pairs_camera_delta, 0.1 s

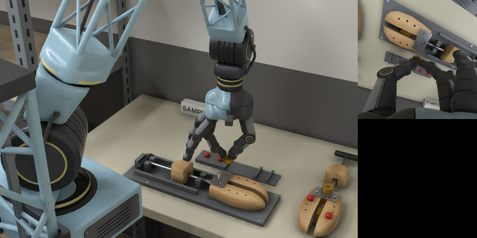R 120 77 1259, 1 87 50, -99 -6 13, 3, tips 0 -15 176, 30 95 177, 0 11 178, -30 95 176. Camera 795, -1 -87 -49

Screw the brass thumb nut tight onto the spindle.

position x=-14 y=+4 z=-26 rotation rx=-0.2 ry=-17.8 rz=-10.1 grip=-3 thumb thumb_x=+0 thumb_y=+16 thumb_z=-7 index index_x=+0 index_y=+0 index_z=+0 middle middle_x=+0 middle_y=-23 middle_z=-12 ring ring_x=+0 ring_y=-1 ring_z=+0
